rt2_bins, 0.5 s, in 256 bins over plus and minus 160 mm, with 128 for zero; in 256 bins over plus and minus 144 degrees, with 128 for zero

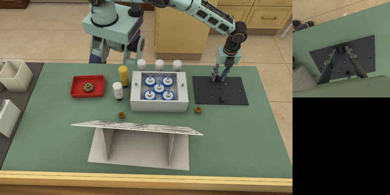R 66 664 31, 0 0 -100, -36 93 0, 32. Camera 838 583 858, -51 -22 -83, -39 92 0

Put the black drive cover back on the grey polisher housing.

0 128 128 127 128 128 128 253
